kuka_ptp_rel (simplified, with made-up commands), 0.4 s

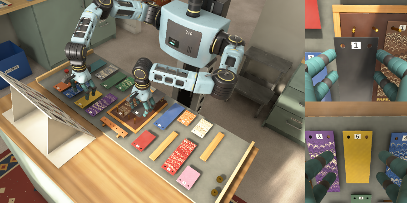R joints 112 29 -124 69 116 -77 121, 581 -213 84, 0 0 -100, 0 -100 0, 63, tips 19 -40 131, 19 40 131, -19 40 131, -19 -40 131. L joints 91 24 -89 91 -89 92 -22, 478 51 78, -1 1 -100, 0 -100 -1, 53, tips 19 34 131, 19 -35 131, -19 -35 131, -19 35 131. Torso joints 657. Base. Camera 1044 506 862, -57 -40 -71, -63 78 6

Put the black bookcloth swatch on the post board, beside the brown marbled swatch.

R: GRIP(63.6)
L: PTP_REL {A1 -0.39, A2 -1.52, A3 -0.25, A4 -1.20, A5 -0.38, A6 -0.39, A7 0.32}
L: GRIP(38.3)
